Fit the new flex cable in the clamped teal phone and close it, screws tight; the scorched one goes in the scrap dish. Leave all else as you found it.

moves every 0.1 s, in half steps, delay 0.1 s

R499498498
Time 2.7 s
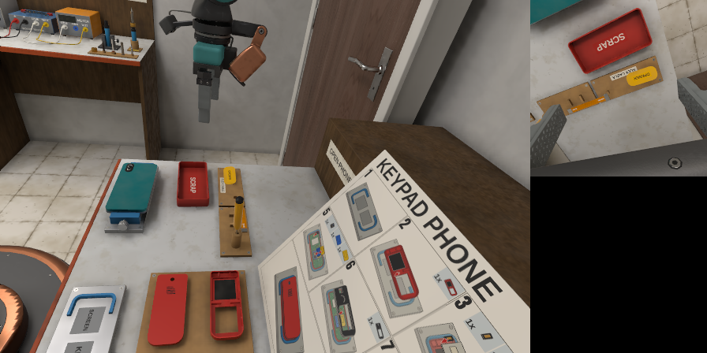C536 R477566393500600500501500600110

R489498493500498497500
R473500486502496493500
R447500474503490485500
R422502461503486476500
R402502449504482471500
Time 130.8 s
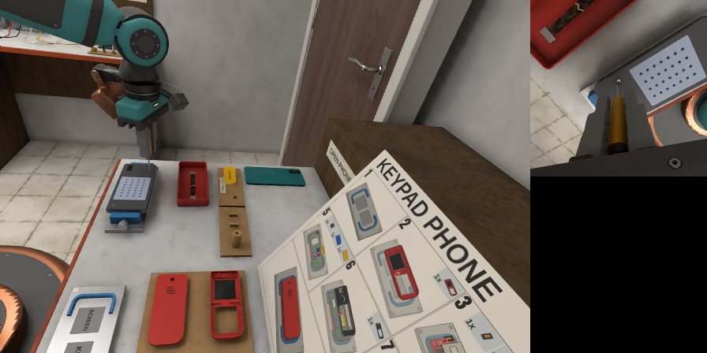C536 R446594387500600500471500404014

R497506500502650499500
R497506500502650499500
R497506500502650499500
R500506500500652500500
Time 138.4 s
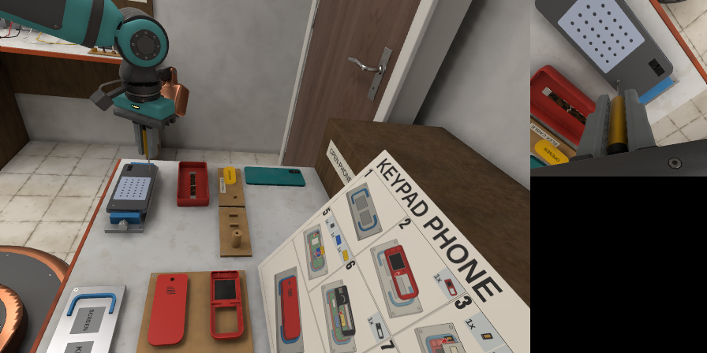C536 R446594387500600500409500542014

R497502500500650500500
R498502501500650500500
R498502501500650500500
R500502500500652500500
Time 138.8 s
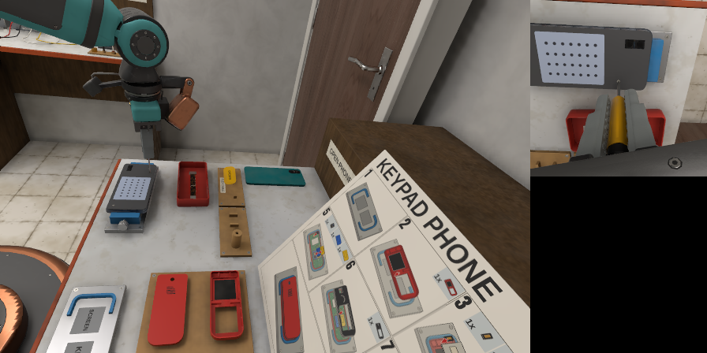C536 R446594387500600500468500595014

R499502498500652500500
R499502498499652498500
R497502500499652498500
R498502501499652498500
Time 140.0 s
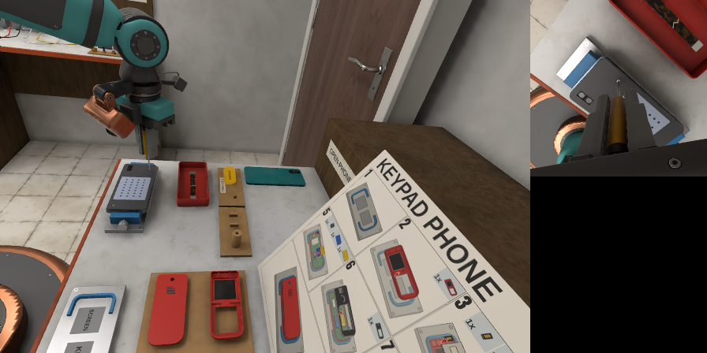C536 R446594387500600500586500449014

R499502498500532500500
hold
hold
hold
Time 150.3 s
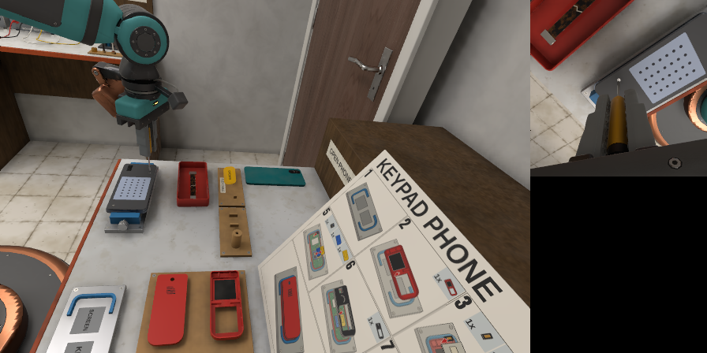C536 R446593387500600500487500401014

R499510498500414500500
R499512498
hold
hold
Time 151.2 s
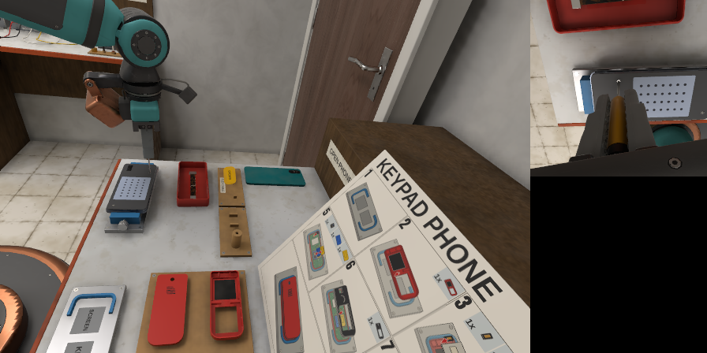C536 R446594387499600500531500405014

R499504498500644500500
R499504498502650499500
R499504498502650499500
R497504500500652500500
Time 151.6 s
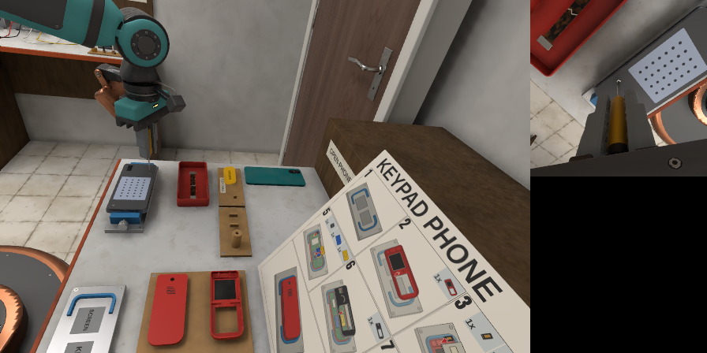C536 R446594387500600500461499408014

R497504500500652500500
R497504500500652500500
R497504500500652497500
R497504500500652497500
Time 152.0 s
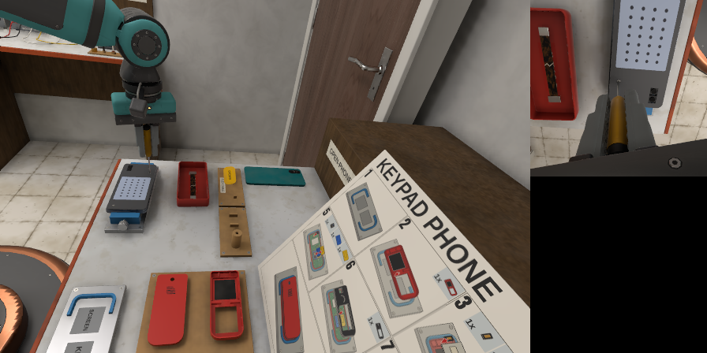C536 R446594387499600500406499465014

R497504500500652497500
R497504500500652500500
R499504498500652500500
R499502498500652500500
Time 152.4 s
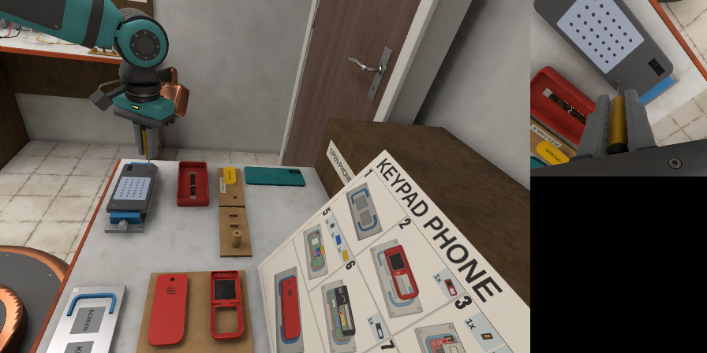C536 R446594387500600500410500544014

R497502500500652500500
R497502500499652498500
R497502500499638498500
R497502500499610498500
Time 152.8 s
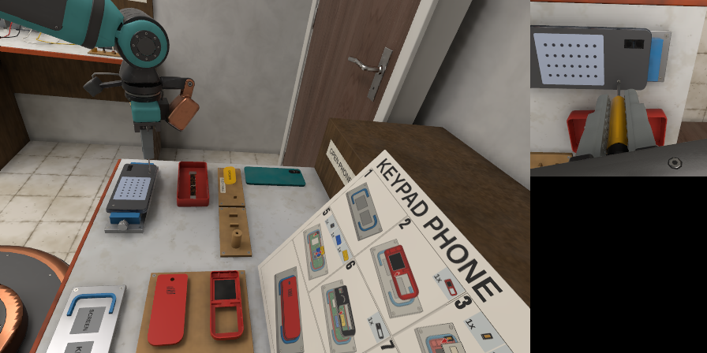C536 R446594387500600500470500595014

R499502498500582500500
R499498498500474500500
hold
hold
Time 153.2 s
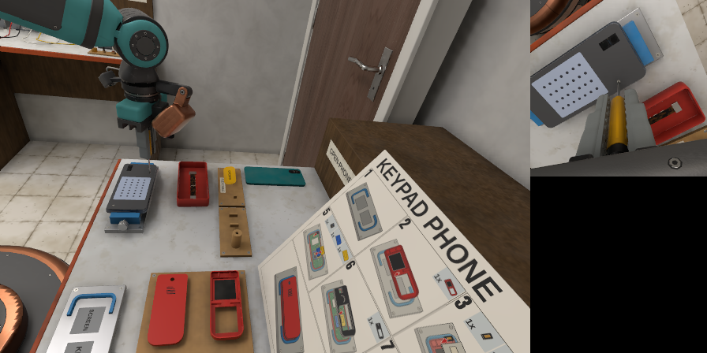C536 R446594387500600500516500599014

hold
hold
hold
R498502501500520500500
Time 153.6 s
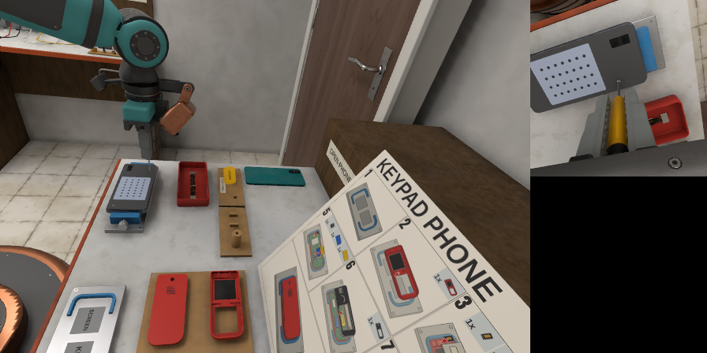C536 R446594387500600500493500600014

R500504503500540500500
R500506503500556500500
R501506502500562500500
R501506502502564499500
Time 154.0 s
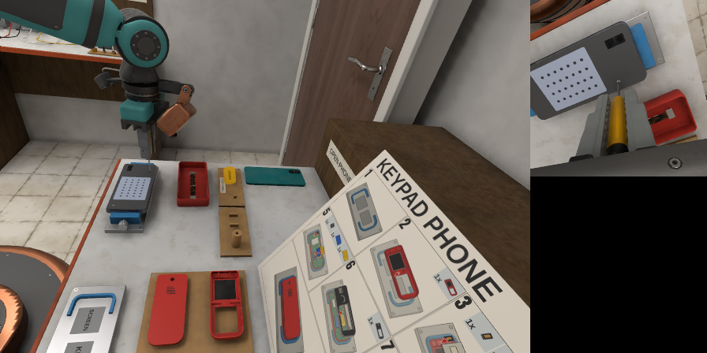C536 R446594387500600499508501600014

R501506502500564497500
R500506500500554497500
R498506501500540497500
R500506500500530497500
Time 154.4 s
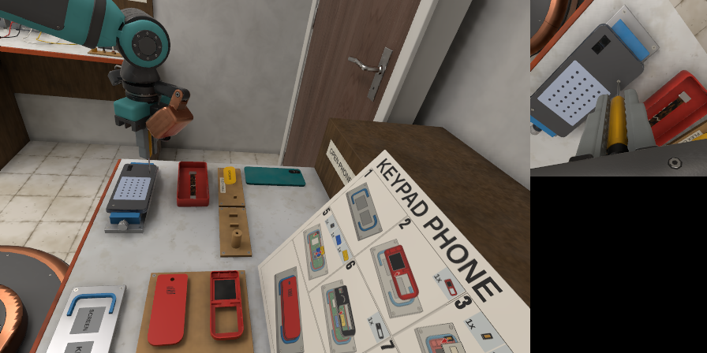C536 R446594387499600499540501592014

R500506500500526497500
R500506500502524499500
R500506500502524499500
R500506500502524499500
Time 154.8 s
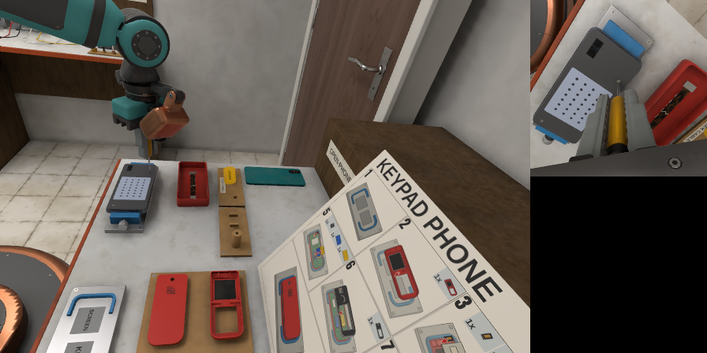C536 R446594387499600499553501585014

R498506501500524497500
R498506501500522497500
R498506501500522497500
R501506502502522499500
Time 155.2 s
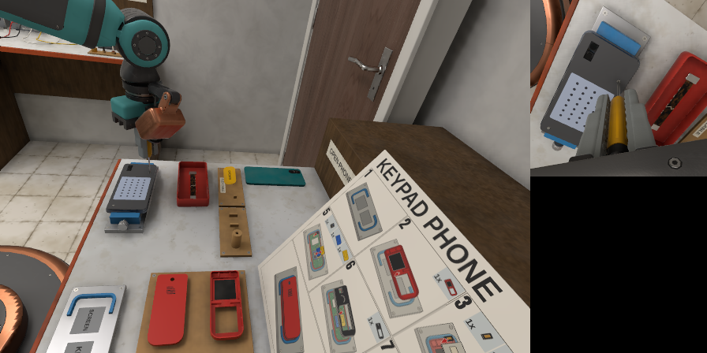C536 R446594387500600499562501578014

R501506502502526499500
R501506502502538499500
R500506500500548497500
R500506500500546497500
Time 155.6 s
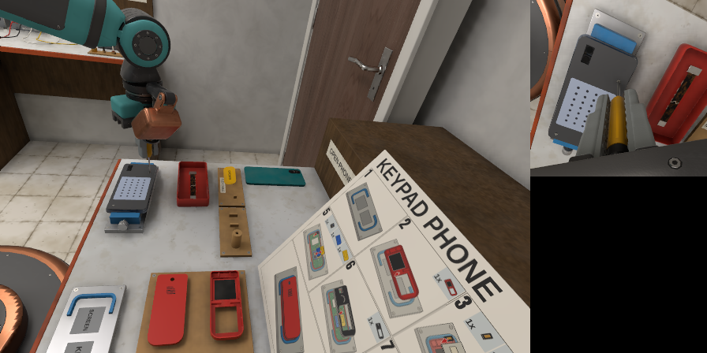C536 R446594387499600499572501570014

R497498500500500500500
hold
hold
hold
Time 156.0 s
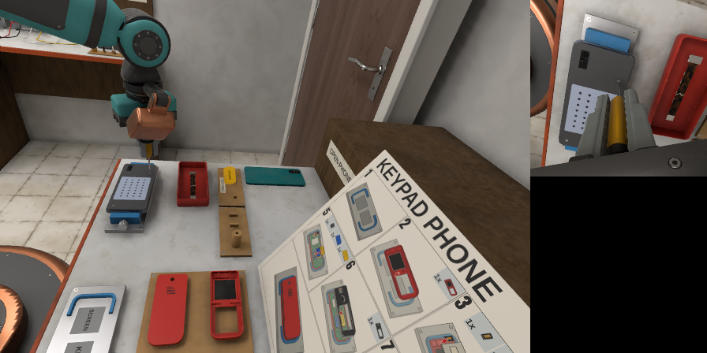C536 R446594387499600499578502562014

hold
R499488498
R499480498502492499500
R496480495503454497500
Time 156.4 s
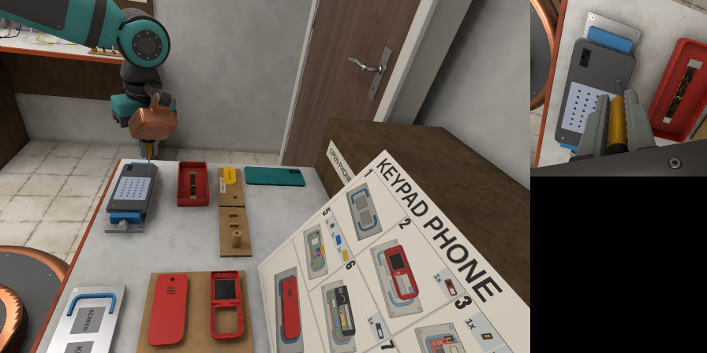C536 R446594387499600499576501565014

R495486491503408497500
R494494484503374500500
R493498480500360500500
R491498471500358500500
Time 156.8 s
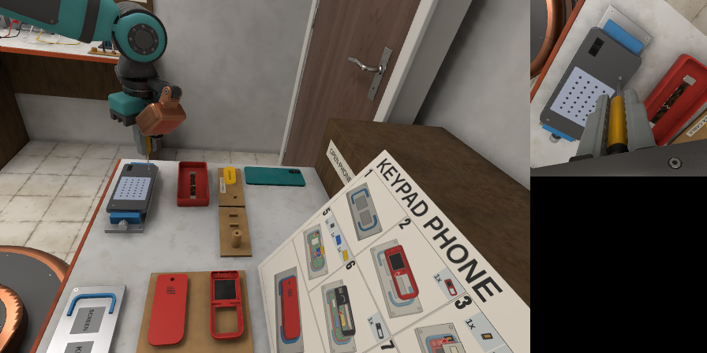C536 R446592386500600500547500588014

R489498465500356500500
R488496458500358500500
R487498456500360500500
R487498454500362500500
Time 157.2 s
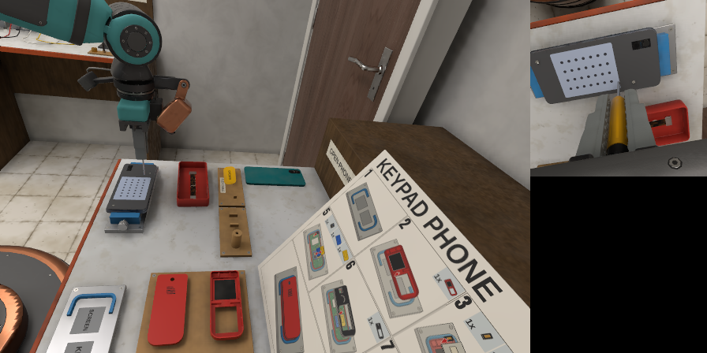C536 R445592381500600500472500596014

R485498452500362500500
R486496449500362500500
R484498448500362500500
R484498448500362500500
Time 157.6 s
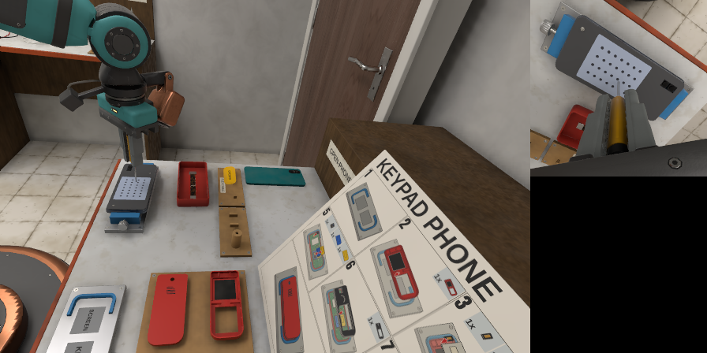C536 R443592374500600500414500551014

R484498450500362500500
R485498452500362500500
R487498456500362500500
R488498458500362500500
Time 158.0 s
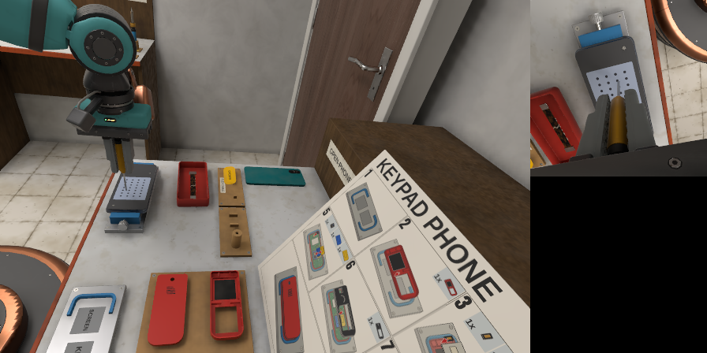C536 R441592366500600500402500479014

R489498462500360500500
R491498468497358500500
R492498475499356498500
R493498482499356498500
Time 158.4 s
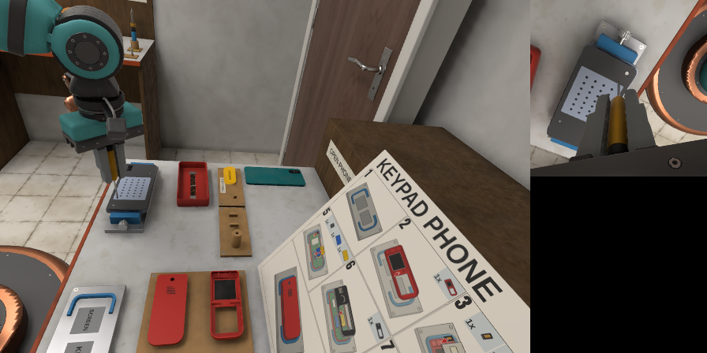C536 R439592360500600500444500417014

R495498488500382500500
R496498495500424500500
R497498497
hold
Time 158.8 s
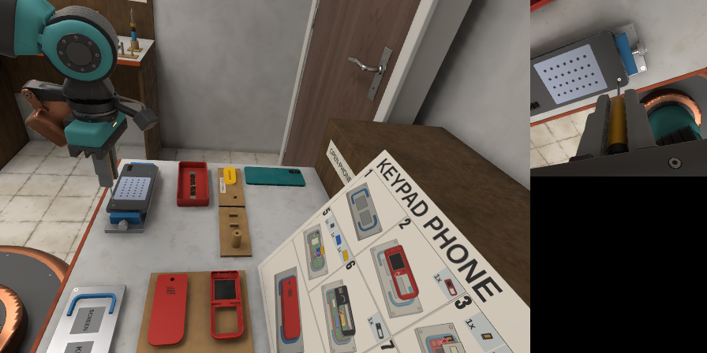C536 R438592357500600500508500400014

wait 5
R498498501
hold
hold
R498500501
hold
hold
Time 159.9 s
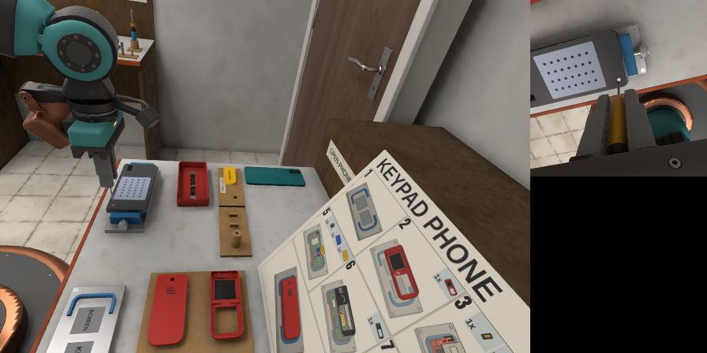C536 R438592357500600500513500401014

hold
R497504500
R497510500
R497514500
R497514500500506500500
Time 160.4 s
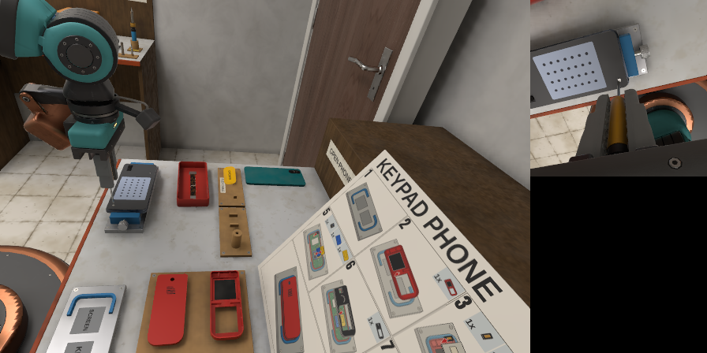C536 R438593357500600500513500401014

R497510500500544500500
R497508500500588500500
R497508500500626500500
R497508500500642500500
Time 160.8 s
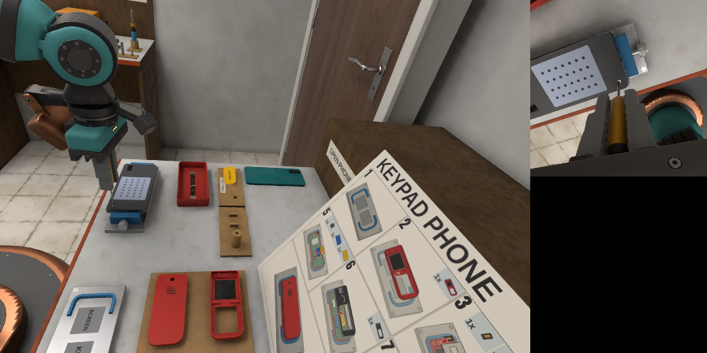C536 R438594357500600500495500400014

R497508500500648500500
R497508500501650502500
R497508500501650502500
R497508500501650502500
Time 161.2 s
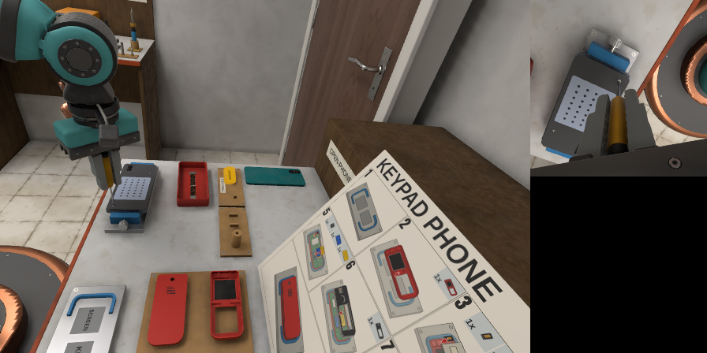C536 R438594357501600500427500432014

R497508500500650500500
R497508500500652500500
R497508500500652500500
R498508501500652500500
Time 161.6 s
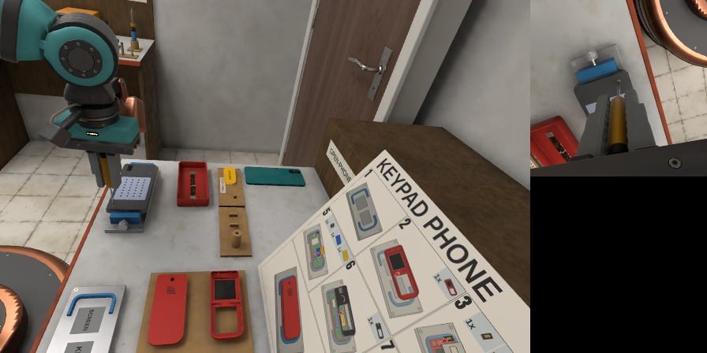C536 R438594357500600500400500506014

R498508501500650500500
R498508501500650500500
R498508501502650499500
R498508501502652499500
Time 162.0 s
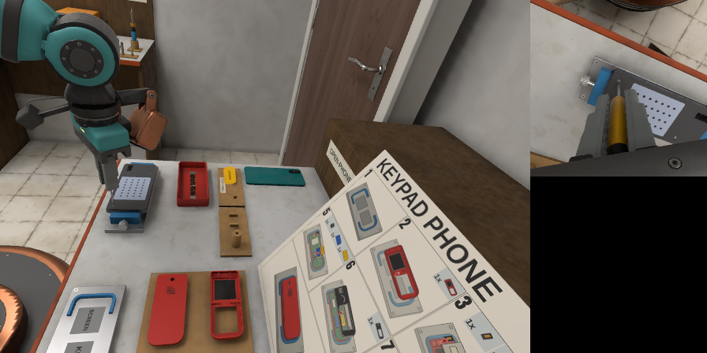C536 R438594357499600500436500577014

R498508501502652499500
R498508501500652500500
R498506501500650500500
R498506501500650500500
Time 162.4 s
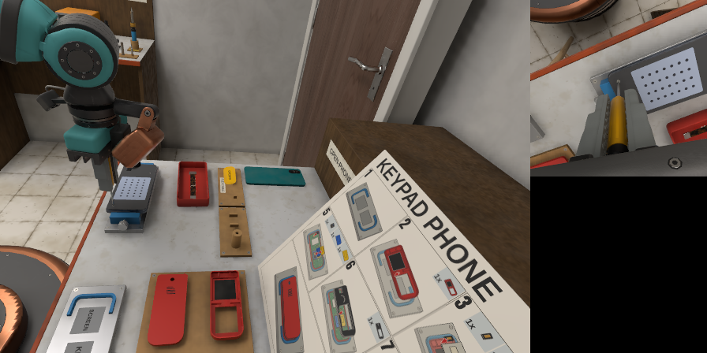C536 R438594357500600500512500599014

R498506501500650500500
R498506501500650500500
R498506501500650500500
R498506501500650500500
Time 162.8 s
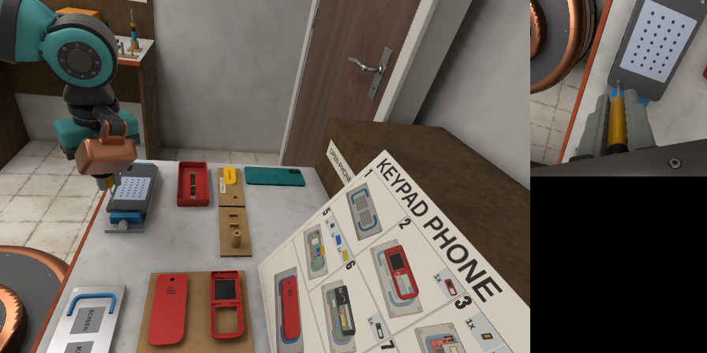C536 R438594357500600500580500559014

R498506501500650500500
R498506501500650500500
R498506501500650500500
R498506501501652502500
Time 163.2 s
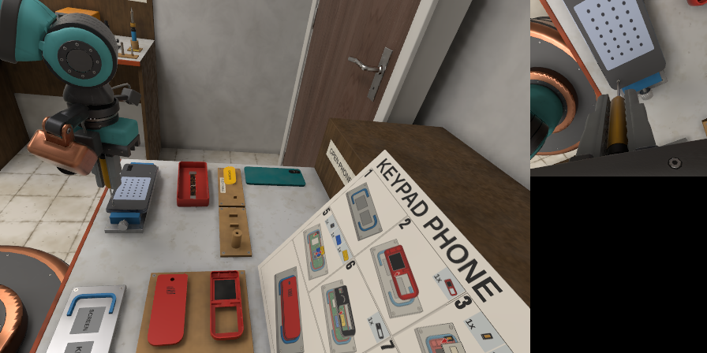C536 R438594357500600500598499483014

R498506501503630500500
R497506500503588500500
hold
R498506501500518500500
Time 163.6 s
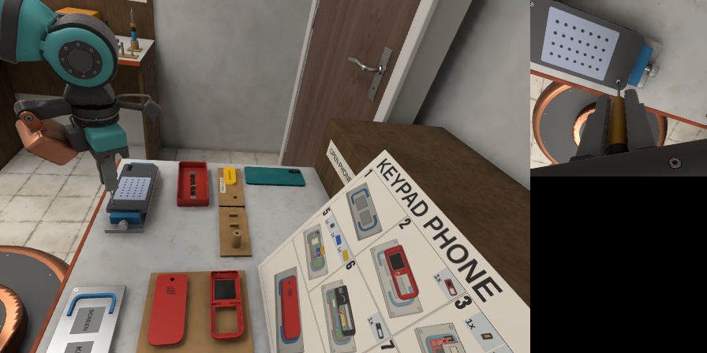C536 R438594357500600500563500422014

hold
hold
hold
R497498500
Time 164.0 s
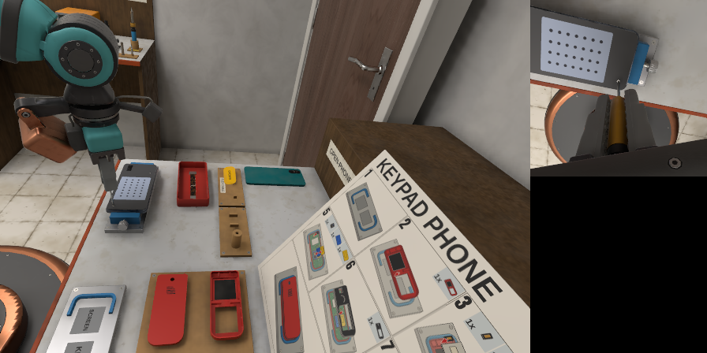C536 R438594357500600499556499417014

R497492500502492499500
R497492500500454500500
R498492501500410500500
R500494500500376500500
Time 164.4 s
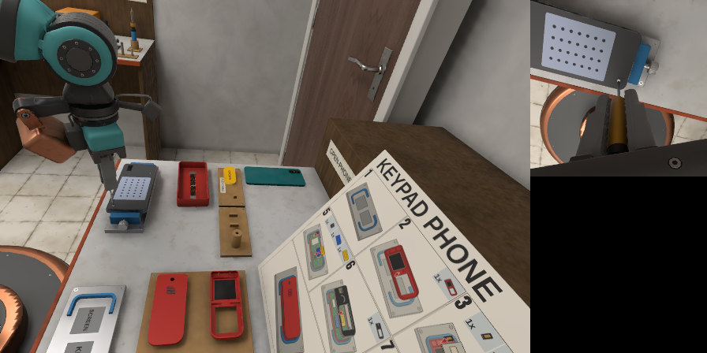C536 R438593357500600500565500424014

R500496500500360500500
R499498498500354500500
R497498500500352500500
R497498500500350500500
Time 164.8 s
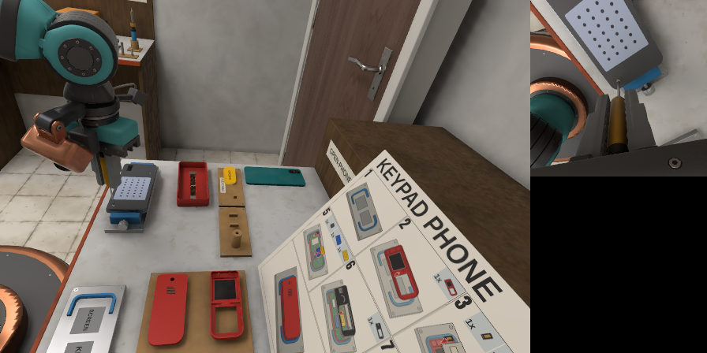C536 R438593357500600500599500489014

R497498500500350500500
R497498500500350500500
R497498500502352499500
R498498501502352499500
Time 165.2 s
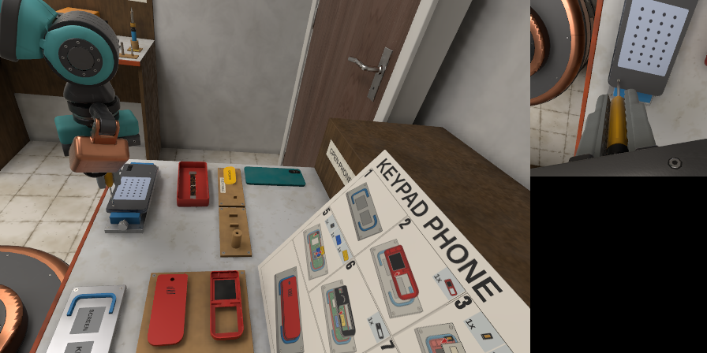C536 R438593357499600500576500565014

R497498500502352499500
R499498498499350498500
R499498498500350500500
R497498500500350500500
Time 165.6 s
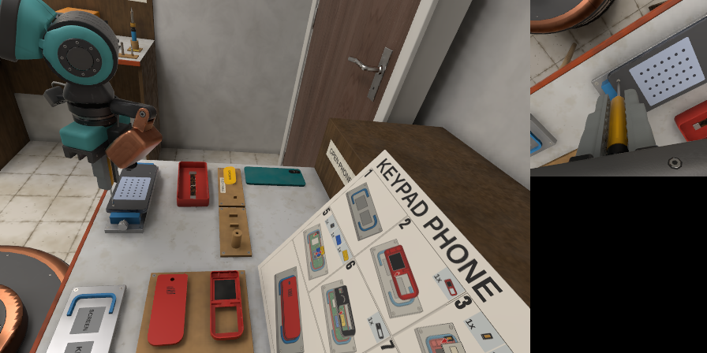C536 R438593357500600500506500600014

R498498501500350500500
R498498501502352499500
R500498500502352499500
R499498498500352500500
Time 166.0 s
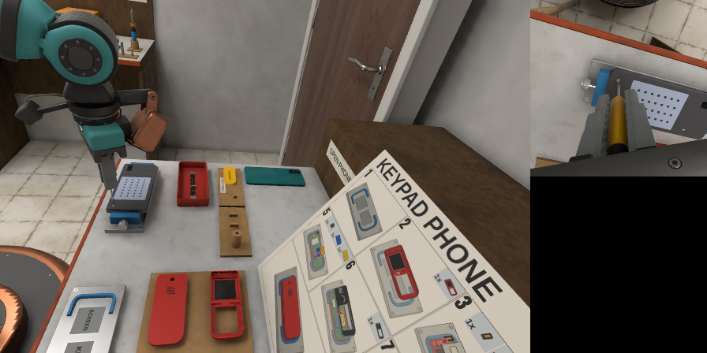C536 R438593357500600500432500573014

R497498500500350500500
R497498500500350500500
R497498500500350500500
R499498498500350500500
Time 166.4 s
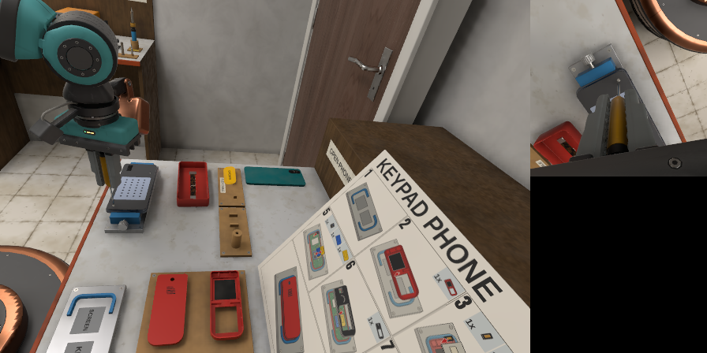C536 R438593357500600500400500501014

R499498498500350500500
R498498501498350501500
R498498501498352501500
R498498501500352500500
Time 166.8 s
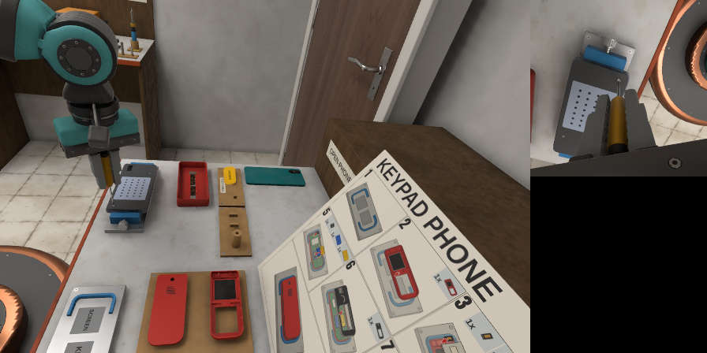C536 R438593357500600500431500428014

R497498500500352500500
R497500500500370500500
R497506500500412500500
R500510500500476500500
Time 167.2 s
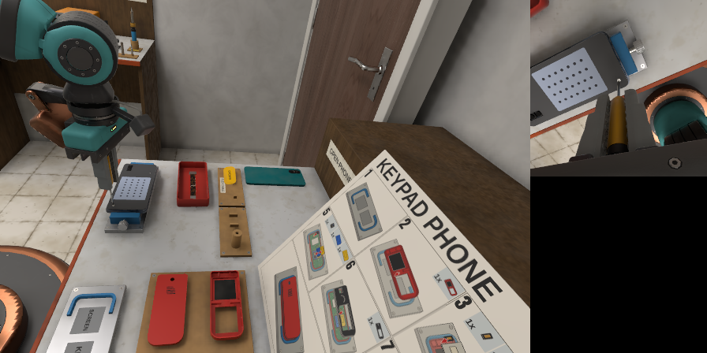C536 R438593357500600500500500400014

R500510500500548500500
R500508500499602498500
R499508498499632498500
R499508498499646498500
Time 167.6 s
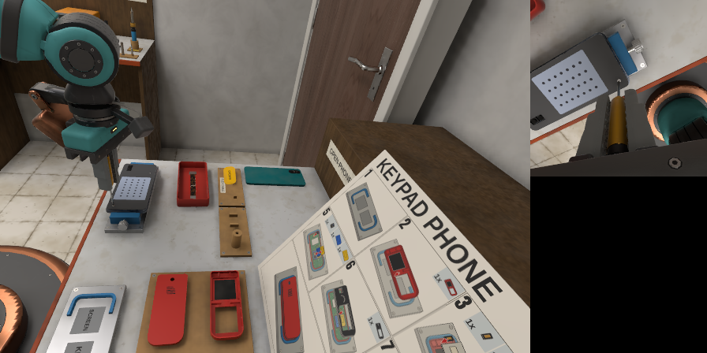C536 R438594357500600500479500402014

R499508498500650500500
R499508498500652500500
R499508498500652500500
R497508500499652498500
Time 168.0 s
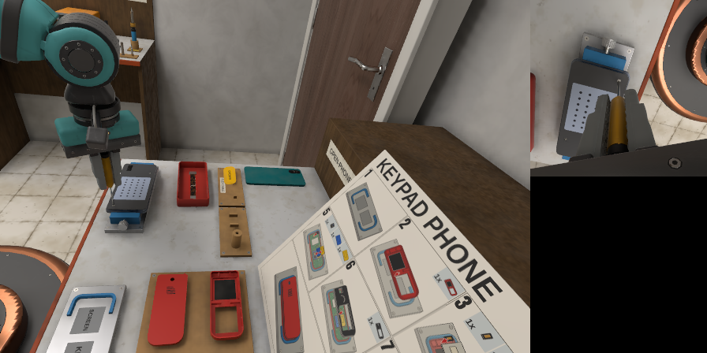C536 R438594357499600500415500447014

R497508500499652498500
R497508500500652500500
R497508500500652500500
R497508500500652500500
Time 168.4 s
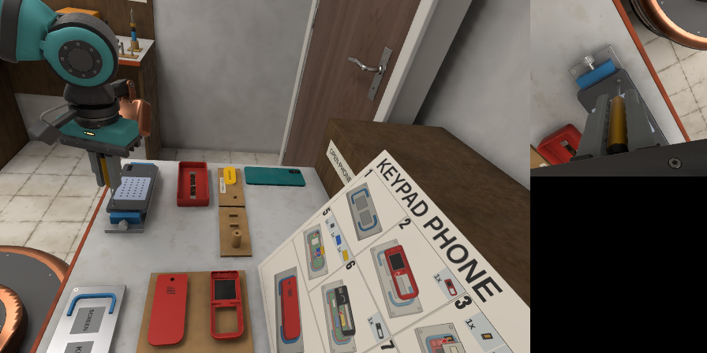C536 R438594357500600500403500525014

R497508500500652500500
R497508500500652500500
R497508500500652500500
R498508501500652500500
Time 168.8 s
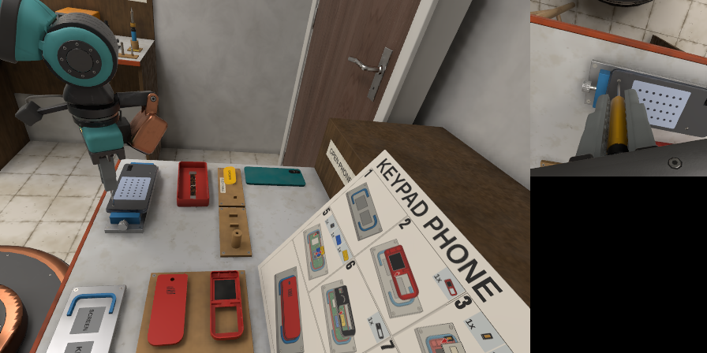C536 R438594357500600500451500587014

R498508501500652500500
R498508501500652500500
R498508501500652500500
R498508501500652500500
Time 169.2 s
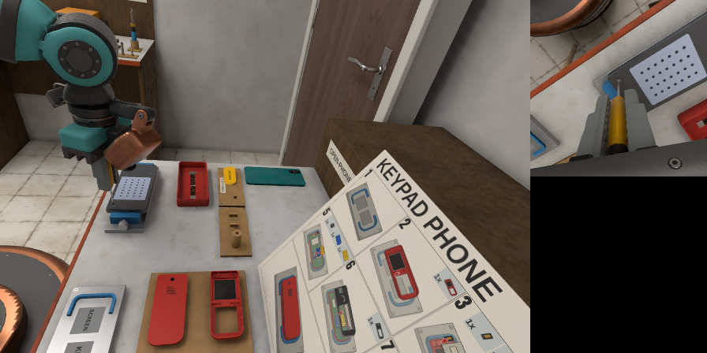C536 R438594357500600500530500595014

R498508501500652500500
R498508501500652500500
R498508501500652500500
R498508501502652499500
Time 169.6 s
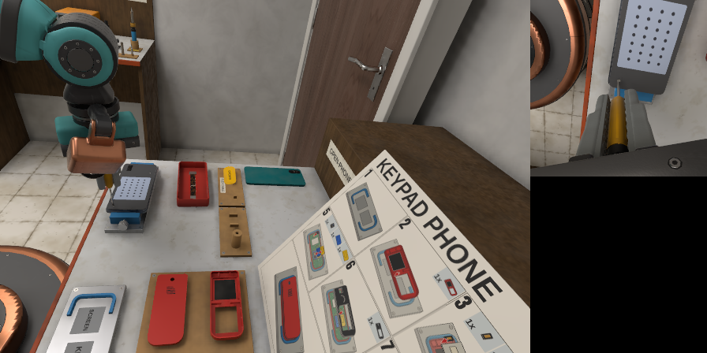C536 R438594357500600499590500544014

R498508501502652499500
R498508501502652499500
R500508500500652500500
R500508500500648500500
